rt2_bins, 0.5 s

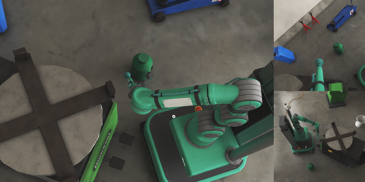R 376 -324 755, -5 -68 -73, -85 42 -33, 40. Camera 659 246 2210, -19 -31 -93, -95 30 10

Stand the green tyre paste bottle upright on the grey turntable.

0 89 74 63 127 117 96 0
